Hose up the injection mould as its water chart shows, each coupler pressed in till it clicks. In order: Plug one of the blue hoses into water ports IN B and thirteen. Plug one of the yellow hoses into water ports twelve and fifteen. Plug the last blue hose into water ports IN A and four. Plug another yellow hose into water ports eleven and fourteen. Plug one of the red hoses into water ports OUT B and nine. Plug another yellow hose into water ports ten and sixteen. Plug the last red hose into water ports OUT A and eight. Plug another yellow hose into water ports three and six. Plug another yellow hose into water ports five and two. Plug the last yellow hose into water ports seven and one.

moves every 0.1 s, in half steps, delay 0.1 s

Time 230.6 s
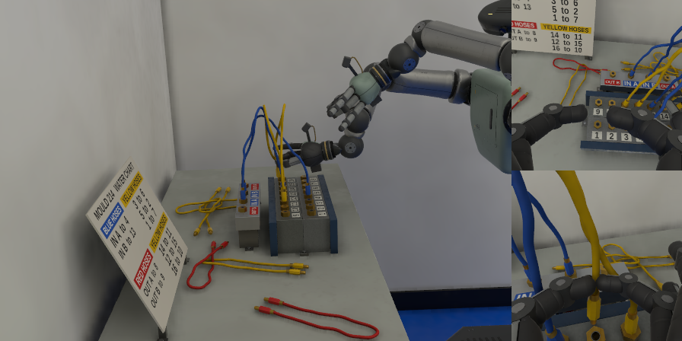C517 R505635703404521516517500599000t500490629i523577645m500507633r477577645e593583756 L538587640418557501501500600017t500518629i523398629m500484630r477397629e638549578

R514512503
R508512504
R502512502
R498512502
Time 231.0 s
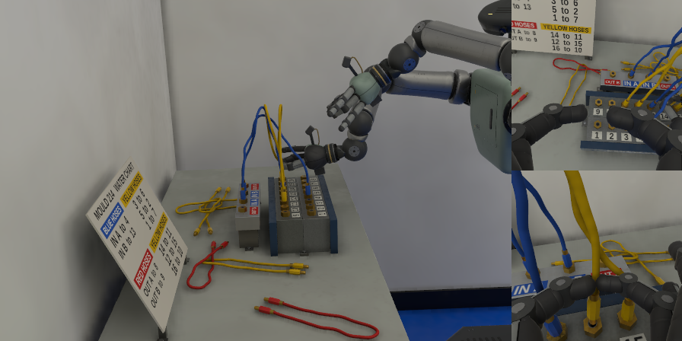C517 R507638703404521516517500599000t500490629i523577645m500507633r477577645e593585756 L538587640418557501501500600017t500518629i523398629m500484630r477397629e638549578

R496510502
R496512502
R496514502500500500500
R498514500
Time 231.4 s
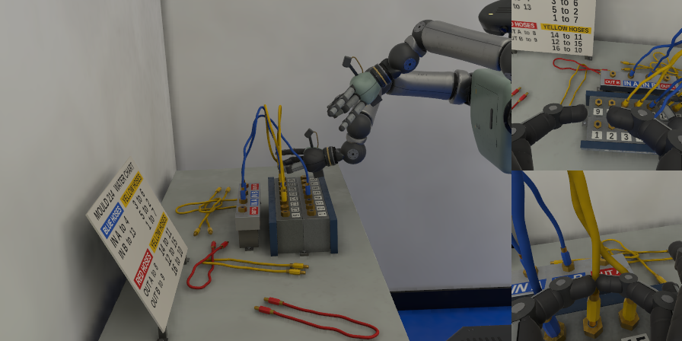C517 R506640703404521517517500599000t500490629i523577645m500507633r477577645e593586756 L539587640418557501501500600017t500518629i523398629m500484630r477397629e637549578

R502514496
R506514494
R508514492
R508514494
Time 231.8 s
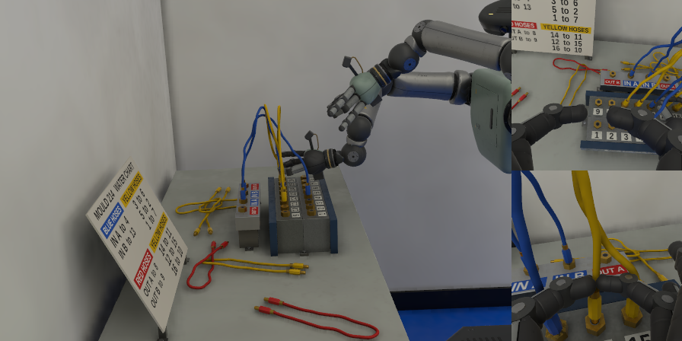C517 R506641702404520517517500599000t500490629i523577645m500507633r477577645e592587754 L538587640418557501501500600017t500518629i523398629m500484630r477397629e637549578

hold
hold
R504508500
hold
R508512498
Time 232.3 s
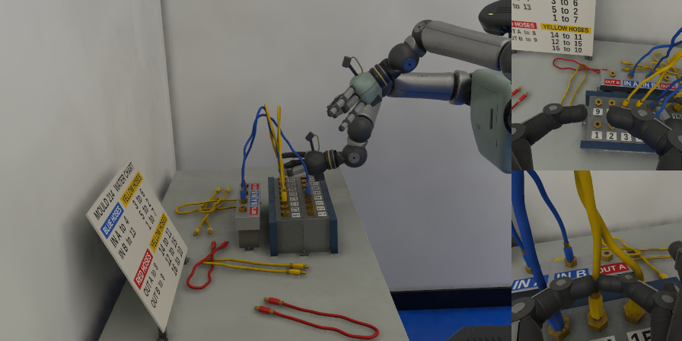C517 R506641702403520517517500599000t500490629i523577645m500507633r477577645e592588754 L538587640418557501501500600017t500518629i523398629m500484630r477397629e637549578

R512516496
R510520496
R506526500
R504532502
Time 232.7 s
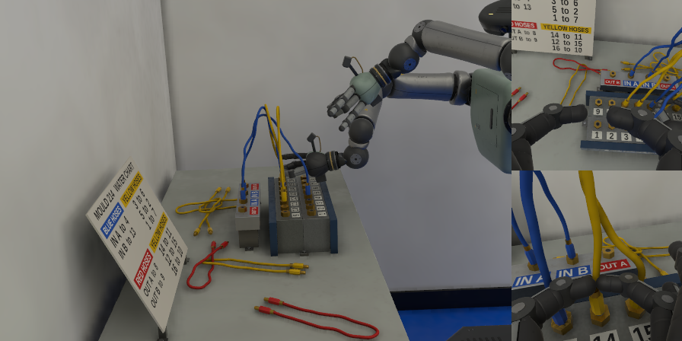C517 R507642701403520516517501599000t500490630i523577645m500507633r477577645e592589753 L539587640418557501501500600017t500518629i523398629m500484630r477397629e637549578

R504536502
R502532500
R504530500
hold
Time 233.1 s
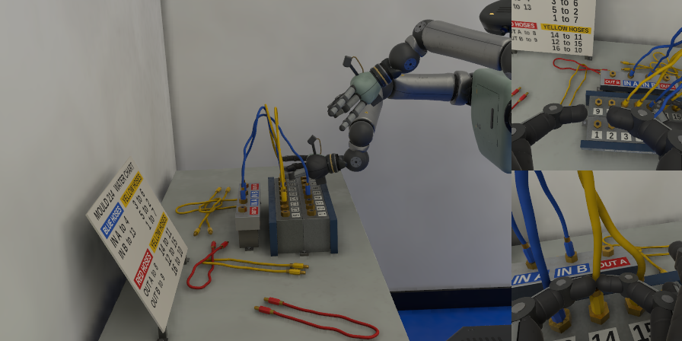C517 R507644701403519517517501599000t500490629i523577645m500507633r477577645e592590753 L539586640418557501501500600017t500518629i523398629m500484630r477397629e637549578

hold
R504514500t500517487i500502499m500472475r500502500
R504502500t500510492i500510495m500482485r500510495
R504500500t500500498i500516492m500498495r500514492
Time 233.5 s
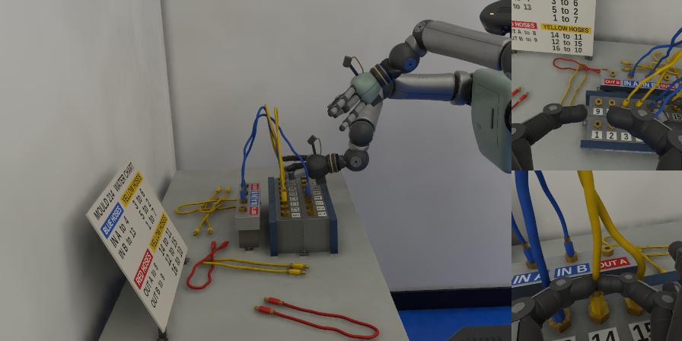C517 R508643701403520517517501599000t500490629i523577645m500507633r477578645e592590753 L539587640418557501501500600017t500518629i523398629m500484630r477397629e637549578

R508504500t500494500i500519488m500507498r500514492 L502494502500500498500
R524502497t500494500i500515490m500507498r500513491 L504484500500500488500
R538494494500498498500t500498501i500510492m500503500r500512491 L502474498499502480500
R542472494500494490500t500497500m500503500 L504472502499502478500e499466528
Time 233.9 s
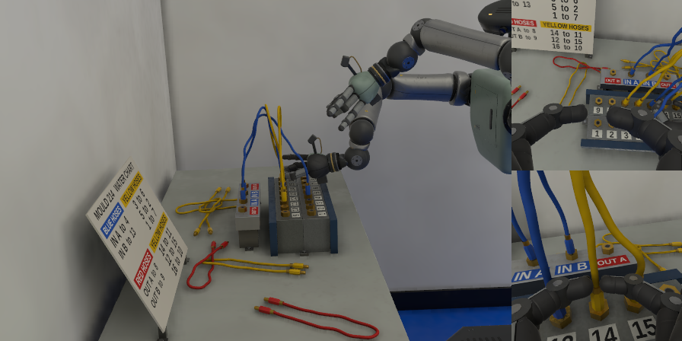C517 R509644700404521516517500599008t500486629i523597634m500512630r477594636e592590753 L538586640420560501501500600017t500518629i523398629m500484630r477397629e637548579

R538454496499490482500t500496500m500503500 L504476502499500480500e505462532
R536440499497486476500 L504484502e503476522
R534436499497486474500t500498500e518422541 L504494502500500496500
R534434499491486474500e528402539
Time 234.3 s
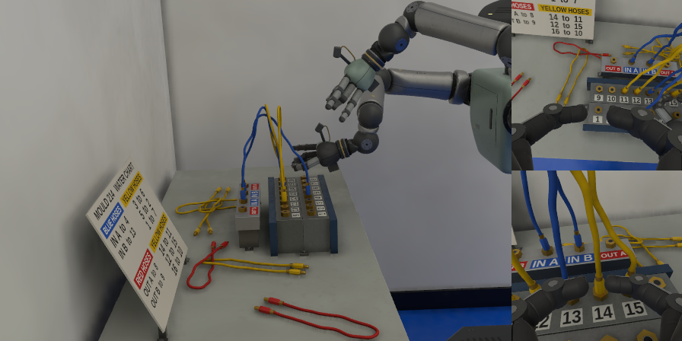C517 R517636699406533509509499600015t500483629i523602630m500515630r477603629e593584761 L538581640429570501502500600017t500518629i523398629m500484630r477397629e638542584

R534436501483490477500e534406539
R528442507469504481500e531430537
R521452513455518484500e527448529
R513464518445528488500e519468523
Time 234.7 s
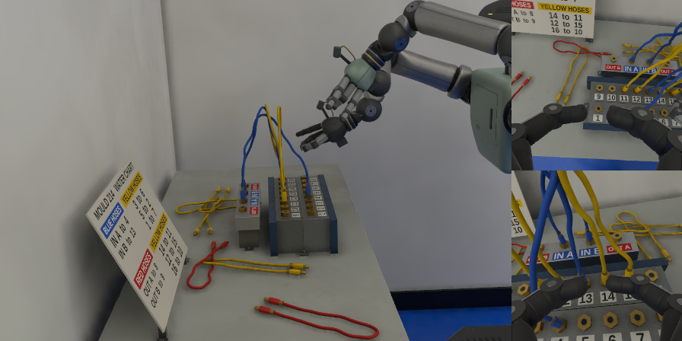C517 R524623699412548499505511599016t500482629i523602630m500516630r477603629e599565768 L538581639429571501502500600017t500518629i523398629m500484630r477397629e638542584

R509474520444534494500e515474515
R507476520442536496500e516472509
R507474518442538496500e516474509
R509476520444538494500e510486512
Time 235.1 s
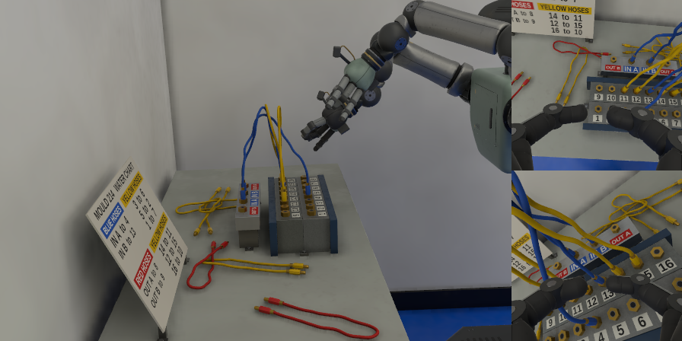C517 R526616703415553498529550582016t500482629i523602630m500516630r477603629e604557772 L538582640429571501502500600017t500518629i523398629m500484630r477397629e638542584

R507476520444538494500e514482511
R507476520444538496500e514482511
R507474520444540496500e516478507
R507474520444540496500e516480509
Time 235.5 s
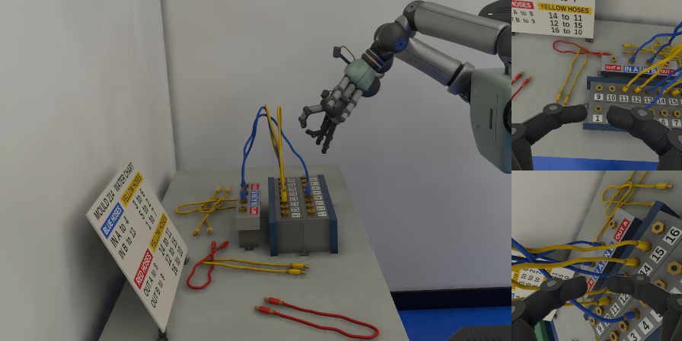C517 R527611706417556498550575544016t500482629i523602630m500516630r477603629e607553775 L538582640429571501502500600017t500518629i523398629m500484630r477397629e638542584

R509476520446540496500e518478507
R509476520446540496500e514484509
R507476520446540496500e514484509
R507476520446542496500e514484507
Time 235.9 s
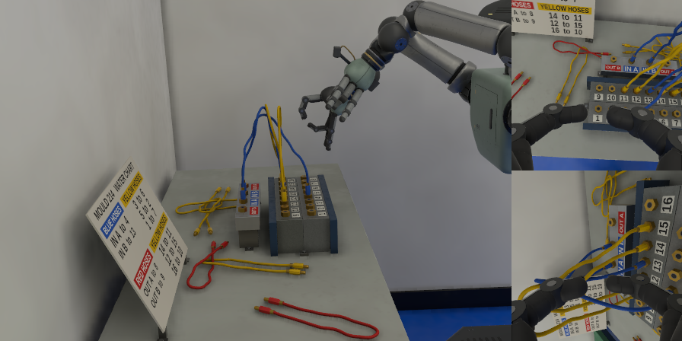C517 R528606710419558499558581493016t500482629i523602630m500516630r477603629e611548777 L538581639429571501502500600017t500518629i523398629m500484630r477397629e638542584

R507476520446542496500e512488510
R509474518446542496500e516484507 L502498502
R509476520448542496500e512488508
R509474520448544498500e514486505
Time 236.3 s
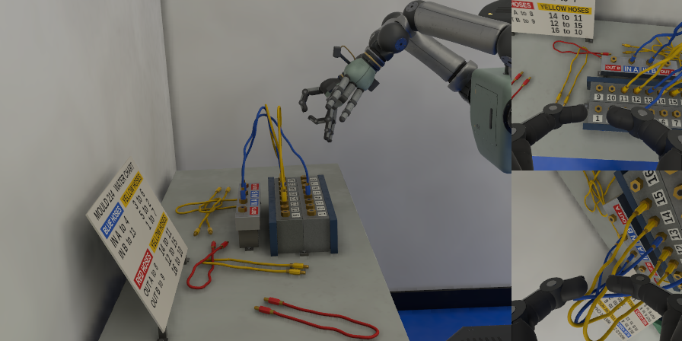C517 R529601714421561500551566445016t500482629i523602630m500516630r477603629e615544780 L538582640429571501502500600017t500518629i523398629m500484630r477397629e638542584

R507476520448544498500e516484503
R507476518448544498500e510492508
R509476518450544498500e510492508
R507476520448546498500e516486505
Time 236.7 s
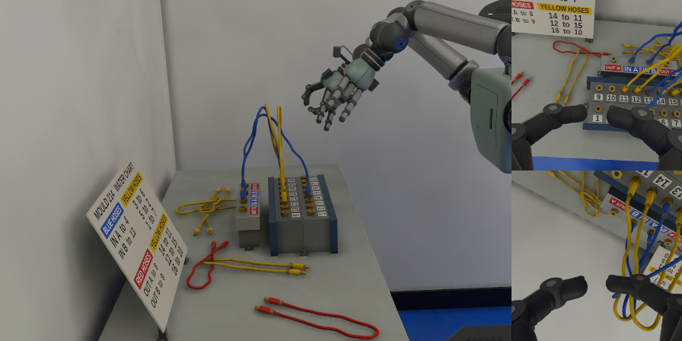C517 R531596718423564501528536411016t500482629i523602630m500516630r477603629e618541782 L538581640429571501502500600017t500518629i523398629m500484630r477397629e638542585

R507474520448546498500e514488505
R509474520450546498500e516486503
R509476518450546498500e514488503
R509476518450546500500e516488503
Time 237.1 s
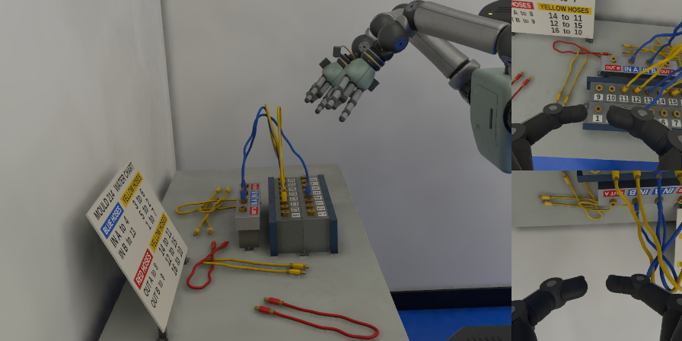C517 R532591722425566503495498400016t500482629i523602630m500516630r477603629e622538783 L538581640429571501502500600017t500518629i523398629m500484630r477397629e638542585

R507476520450548500500e518484501
R507476520452548498500e524478497
R509476520452546498500e516486499
R509476518456544500500e508496506
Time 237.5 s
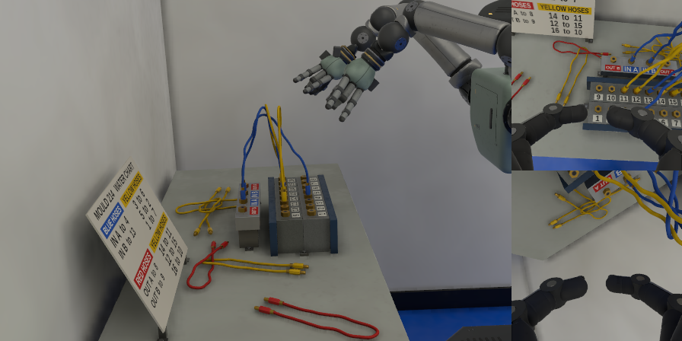C517 R533587726427569504461463416016t500482629i523602630m500516630r477603629e626534783 L538581640429571501502500600017t500518629i523398629m500484630r477397629e638542585

R507478516460540502500e512490500
R504484512470530501500e514488495
R506488508480522501500
R504494506488512498500
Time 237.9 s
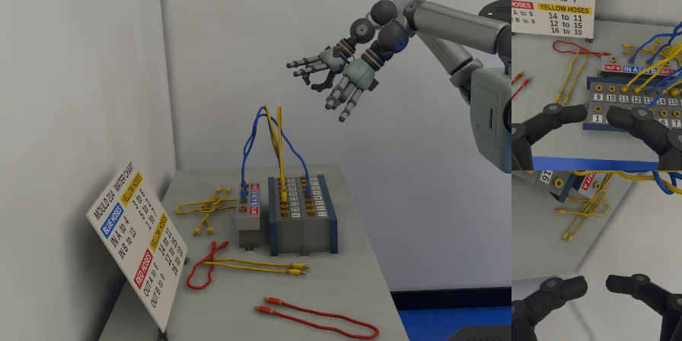C517 R534582729429570504440443444016t500482629i523602630m500516630r477603629e630532784 L538582640429571501502500600017t500518629i523398629m500484630r477397629e638542585

hold
R502500502500500500500
hold
hold
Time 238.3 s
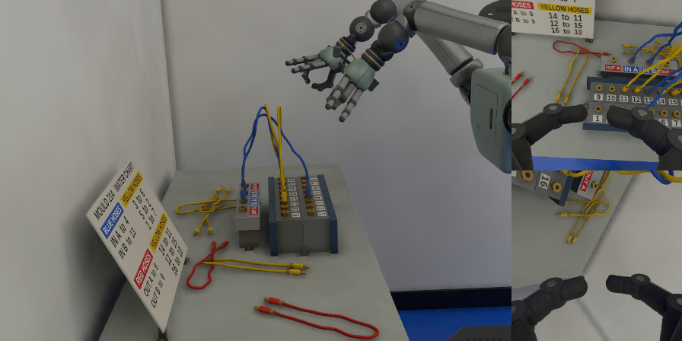C517 R534582729430571504437440451016t500482629i523602630m500516630r477603629e630532784 L538582640429571501502500600017t500518629i523398629m500484630r477397629e638542585

hold
L502498500
L502498498
hold
R502498502
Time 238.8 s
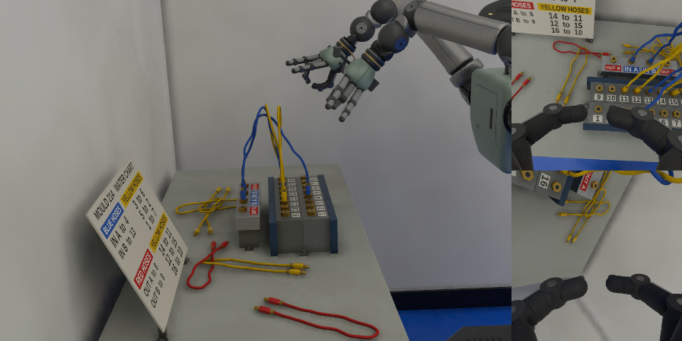C517 R534582729430571504437440450016t500482629i523602630m500516630r477603629e630532784 L538581639429571501502500600017t500518629i523398629m500484630r477397629e638542584

hold
hold
B502502502
B507506508
B515513516
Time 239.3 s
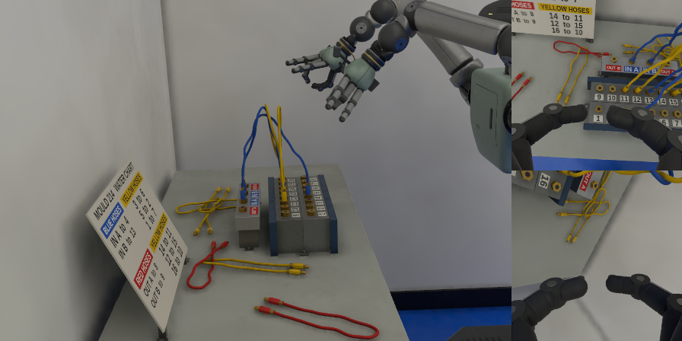C517 R534582729430571504437440450016t500482629i523602630m500516630r477603629e629532784 L538581639429571501502500600017t500518629i523398629m500484630r477397629e638542584

L498502496500500500500 B523521524
B530528532
B535534540
B540539545
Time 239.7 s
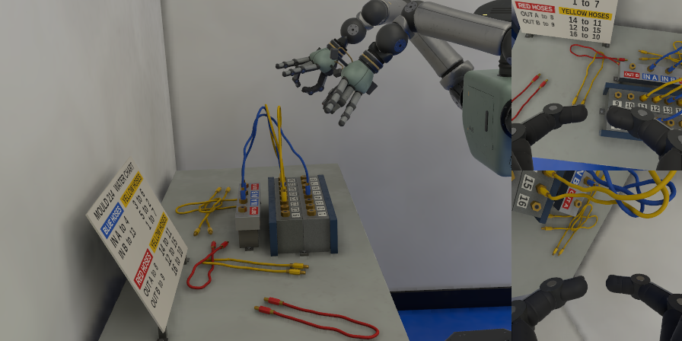C517 R523582710429571499441440446016t500482629i523602630m500516630r477603629e614532770 L533581621429571496495501600017t500518629i523398629m500484630r477397629e636542572

B544543549
B547546553
B547547554
B548548555
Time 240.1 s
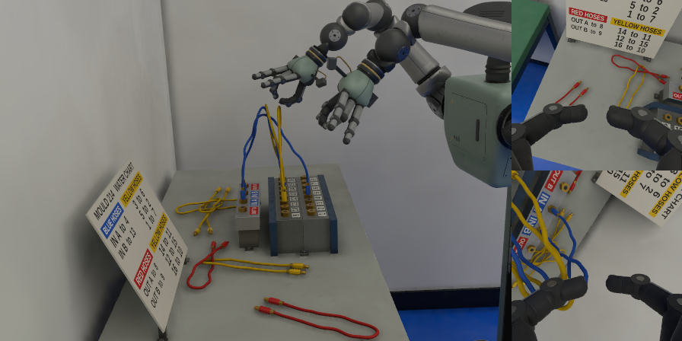C517 R505582666430571489449440438016t500482629i523602630m500516630r477603629e586532740 L528581579431571486480500598017t500518629i523398629m500484630r477397629e637542547

B548546554
B545544551
B541540547
B537536542
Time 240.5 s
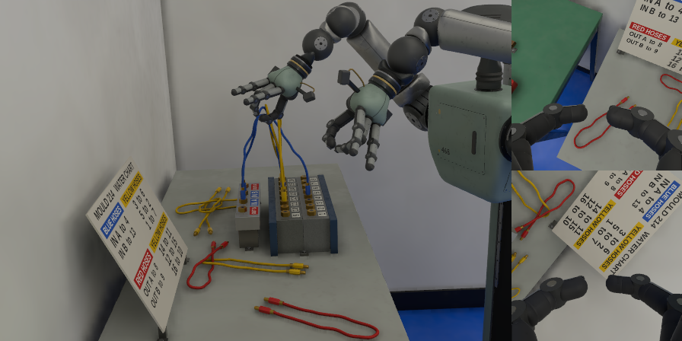C517 R492582614433571478460441430016t500482629i523602630m500516630r477603629e560532701 L529582532434571475465500594017t500518629i523398629m500484630r477397629e642542519

B533531536
B526524529
L500498506 B519517521
B511510513
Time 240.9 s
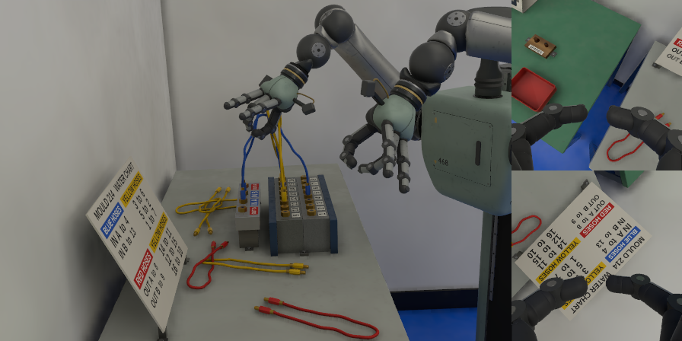C517 R488582578436571471468441426016t500482629i523602630m500516630r477603629e547532672 L534582501437571468455500589017t500518629i523398629m500484630r477397629e648542500

hold
hold
hold
hold
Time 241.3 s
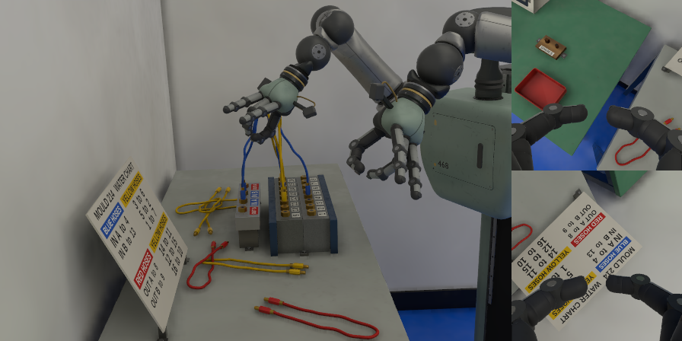C517 R488582572437571469470440426016t500482629i523602630m500516630r477603629e544532667 L536581496438571466452500588017t500518629i523398629m500484630r477397629e650542497

hold
hold
hold
hold
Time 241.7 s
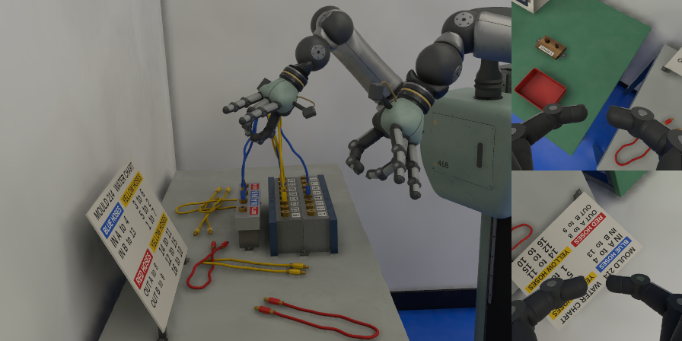C517 R488582572437571469469441426016t500482629i523602630m500516630r477603629e544532666 L536582495438571466452500588017t500518629i523398629m500484630r477397629e650542497

hold
hold
R506520492506500492500
R509542482511502482500
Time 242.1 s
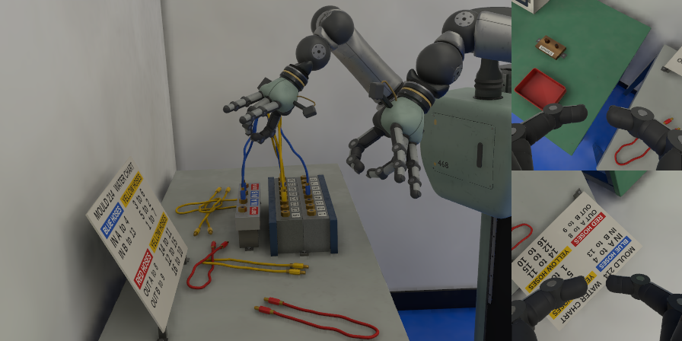C517 R488582572437571469470440426016t500482629i523602630m500516630r477603629e544532667 L536581496438571466452500588017t500518629i523398629m500484630r477397629e650542497

R513562471515502471500e497508434
R515574465517502467500e503508420
R517584465519502467500e495522414
R517592469519502467500e485538415
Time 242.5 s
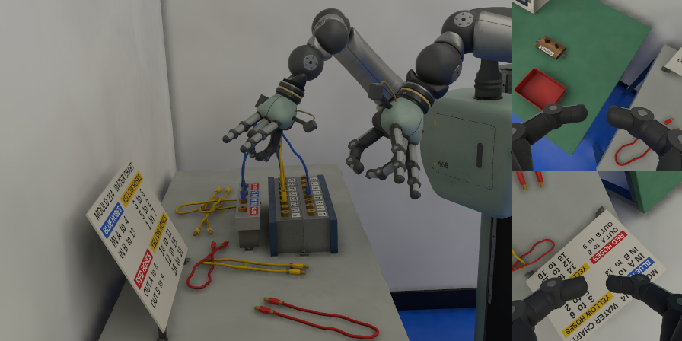C517 R491595566451584478459456421016t500482629i523602630m500516630r477603629e544534654 L536582495438571466452500588017t500518629i523398629m500484630r477397629e650542497

R515602475517500469500e479548423
R511608482513500475500e475554435
R509614486511500480500e472560445
R510618492509502482500e470564451
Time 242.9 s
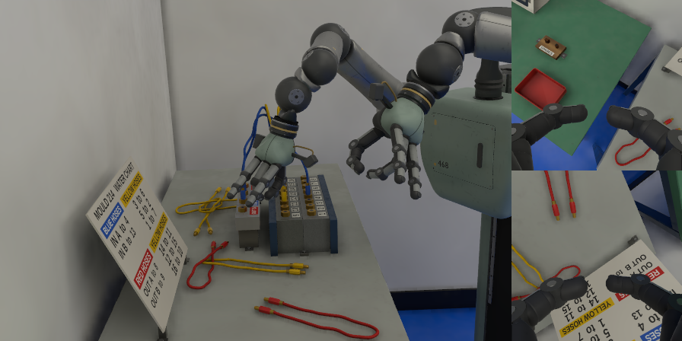C517 R494617560470595490451476416016t500482629i523602630m500516630r477603629e540543637 L536582495438571466452500588017t500518629i523398629m500484630r477397629e650542497

R508620494507502486500e470566459
R506618496506500488500e469572465
R506612498506500488500
R506598500506500490500
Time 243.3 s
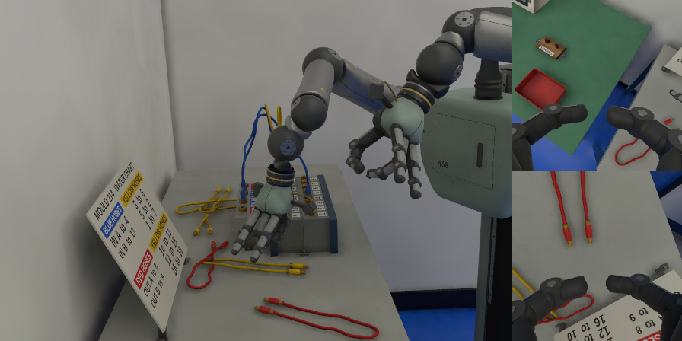C517 R496643558482598498448488415016t500482629i523602630m500516630r477603629e534557629 L536582495438571466452500588017t500518629i523398629m500484630r477397629e650542497

R504574500504500494500
R504552500502500496500
R502526502
hold
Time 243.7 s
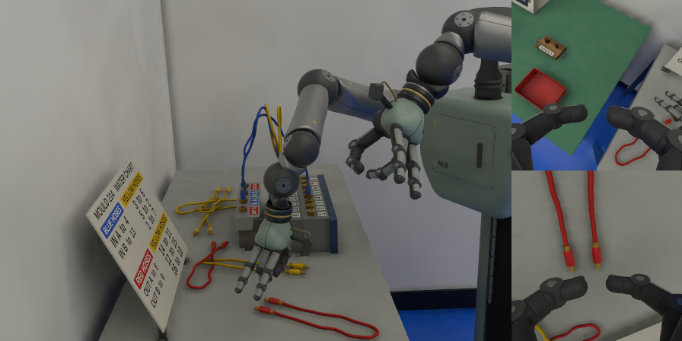C517 R496660557488599501447495415016t500482629i523602630m500516630r477603629e531568624 L536582495438571466452500588017t500518629i523398629m500484630r477397629e650542497

hold
hold
hold
R502498502
R504510500
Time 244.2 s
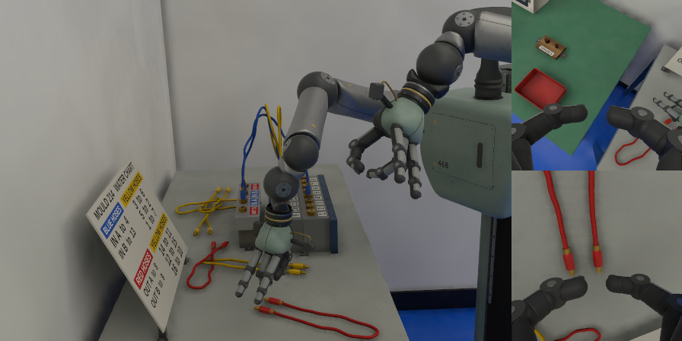C517 R496662558488599501447495415016t500482629i523602630m500516630r477603629e531568624 L536582495438571466452500588017t500518629i523398629m500484630r477397629e650542497

R506532496500498500500
R508550494
R508560494500498500500
R508556494
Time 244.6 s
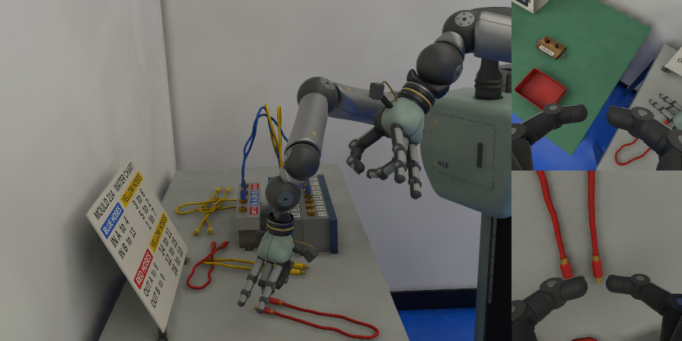C517 R497668556488599501448495415016t500482629i523602630m500516630r477603629e531572622 L536582495438571466452500588017t500518629i523398629m500484630r477397629e650542497

R506550498e499532486
R504542502e500524490
R502536502498498500500
R500526502
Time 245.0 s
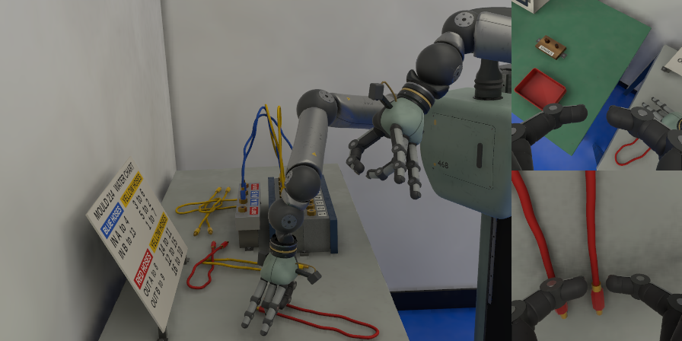C517 R498680555488599502448495415016t500482629i523602630m500516630r477603629e530579619 L536582495438571466452500588017t500518629i523398629m500484630r477397629e650542497

R500512502
hold
Rt500500501
hold
